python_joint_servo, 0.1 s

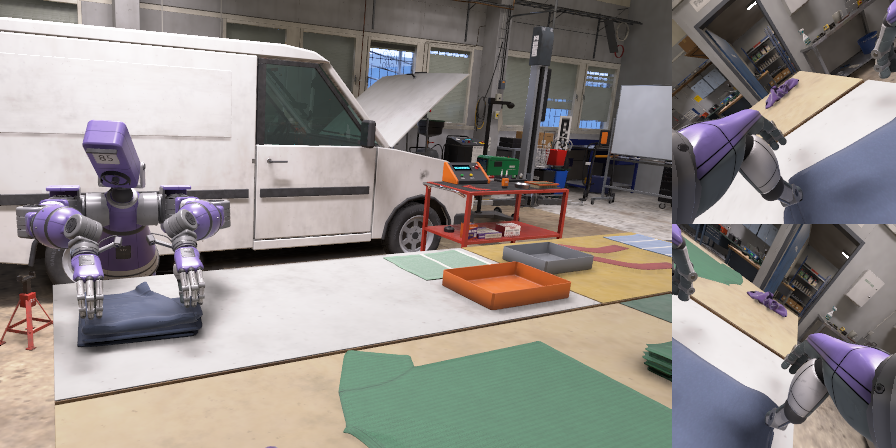R joints 133 15 -89 48 64 -53 39, 806 -88 101, 24 2 -97, 97 5 24, 67, tips 15 6 125, 21 87 126, 4 88 126, -13 88 121. L joints 134 21 -91 56 59 -57 49, 794 125 102, 24 1 -97, -97 -6 -24, 67, tips 15 -6 124, 21 -88 126, 4 -87 125, -13 -88 122. Torso joints 254. Base. Camera 2143 -60 615, -89 39 -22, 39 92 5
right.servo_j([2.320, 0.260, -1.559, 0.840, 1.109, -0.920, 0.687])
right.gripper.move(0.067)
right.move_thumb(0.015, 0.006, 0.125)
right.move_index(0.021, 0.087, 0.126)
right.move_middle(0.004, 0.088, 0.126)
right.move_ring(-0.013, 0.088, 0.121)
left.servo_j([2.341, 0.361, -1.595, 0.984, 1.033, -0.991, 0.850])
left.gripper.move(0.067)
left.move_thumb(0.015, -0.006, 0.124)
left.move_index(0.021, -0.088, 0.126)
left.move_middle(0.004, -0.087, 0.125)
left.move_ring(-0.013, -0.088, 0.122)
torso.move(0.254)
base.move(0.000, 0.000, 0.000)

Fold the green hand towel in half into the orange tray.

right.servo_j([2.356, 0.261, -1.535, 0.841, 1.126, -0.962, 0.663])
right.move_index(0.021, 0.088, 0.126)
right.move_middle(0.004, 0.088, 0.125)
right.move_ring(-0.013, 0.087, 0.122)
left.servo_j([2.375, 0.359, -1.571, 0.981, 1.056, -1.032, 0.820])
left.move_thumb(0.015, -0.006, 0.125)
